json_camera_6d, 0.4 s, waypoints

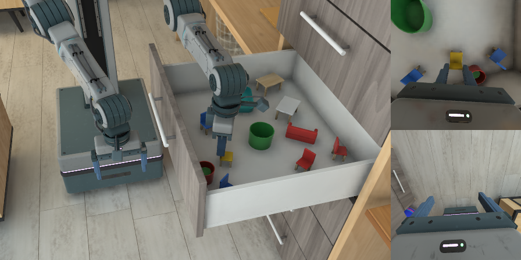R -200 110 1072, -3 74 67, -96 15 -22, 110. L 69 41 1031, -3 74 67, -16 66 -73, 33. Camera 1448, 3 -74 -67
{"right": {"position": [-0.200, 0.110, 1.072], "rotation": [0.263, 0.655, -0.709, -0.964, 0.154, -0.215], "gripper": 0.110}, "left": {"position": [0.069, 0.041, 1.031], "rotation": [0.987, 0.125, -0.097, -0.156, 0.661, -0.734], "gripper": 0.033}}

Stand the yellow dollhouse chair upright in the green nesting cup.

{"right": {"position": [-0.199, 0.110, 1.072], "rotation": [0.263, 0.653, -0.710, -0.964, 0.155, -0.215], "gripper": 0.110}, "left": {"position": [0.069, 0.036, 1.026], "rotation": [0.988, 0.124, -0.089, -0.149, 0.659, -0.738], "gripper": 0.030}}
